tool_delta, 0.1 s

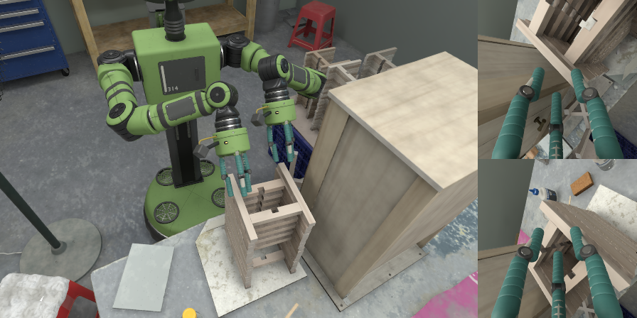R 32 615 442, 22 68 -70, -93 37 6, 40. L 152 615 557, 20 75 -63, -94 33 9, 40. Camera 976, 3 75 66, 100 -4 0

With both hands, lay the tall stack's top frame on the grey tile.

R497502516500500500500 L498501517
